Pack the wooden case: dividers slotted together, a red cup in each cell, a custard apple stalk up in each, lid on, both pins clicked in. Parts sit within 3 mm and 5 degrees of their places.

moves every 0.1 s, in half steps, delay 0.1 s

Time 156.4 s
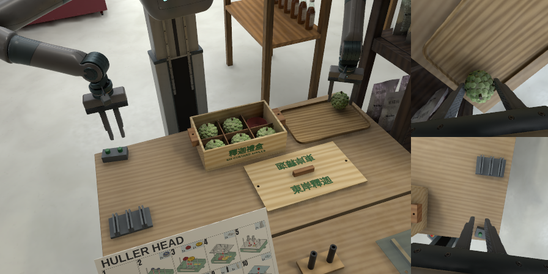C541 R412690473500600500404500474026e333594487 L631735563505599513406500534075e629599604

hold
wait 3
L498498500498500500497
L498490500
L498474500
L492448499500500500500
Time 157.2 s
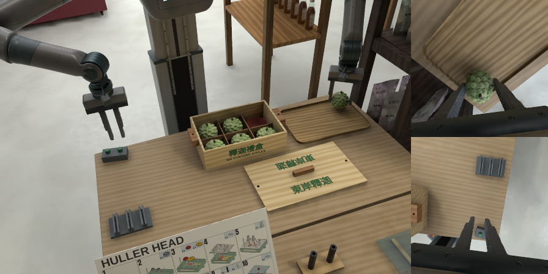C541 R412690473500600500404500474026e333594487 L631734563505599513406500534072e629599605

L478420496
L452410487500502500500
L417422476500504500500e503476507
L390442467500506500500e503488482
L378456465500506500497
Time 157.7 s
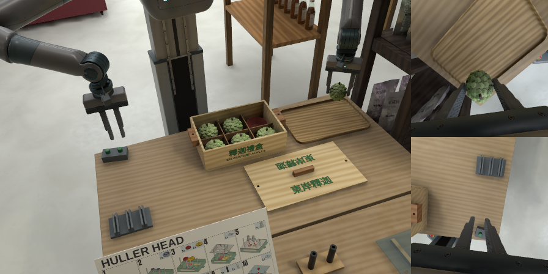C541 R412690473500600500404500474026e333594487 L624720560505599512406501535071e630593611

L375460462500508500496
L375460462500508500508
L372460464502508502508
L374460466500506502500
L372460464500506502500e493520415
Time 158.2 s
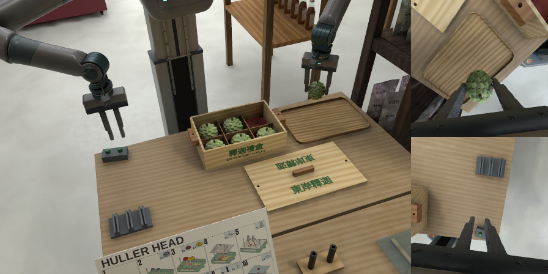C541 R412690473500600500404500474026e333594487 L598712552507599512408501540069e630594602

L374464464500506500500e490522402
L373470462500506500500e482528387
L370478464502506500500e474538379
L368486463500508502500e464542375
L368492463500508502500
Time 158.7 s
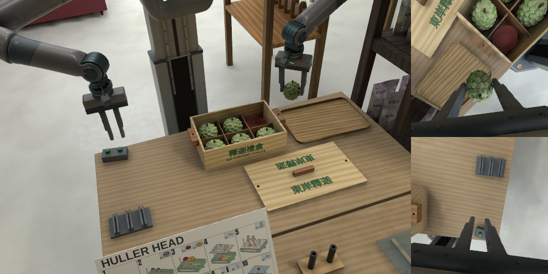C541 R412690473500600500404500474026e333594487 L571705544507599512410501544069e627600582

L370498464500508502500
L374500464
L390500469500506502500
L417500476
L448498486
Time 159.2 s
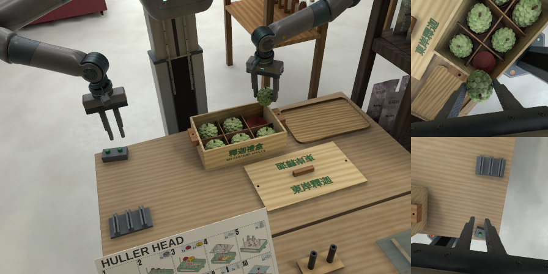C541 R412690473500600500404500474026e333594487 L544705536507599512413500549069e615612555

L476498496
hold
hold
hold
hold
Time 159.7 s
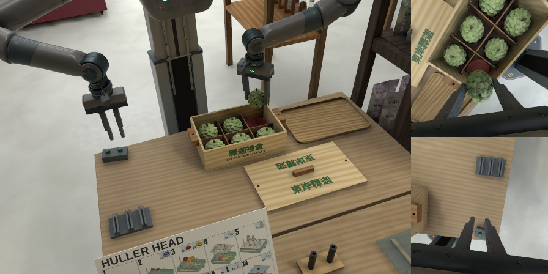C541 R412690473500600500404500474026e333594487 L537705534507599512413500550069e611614549

hold
hold
L502498502
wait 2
L502510502
L502526502500500498500e493510495
L502554502e487524495
L502578500e482538499
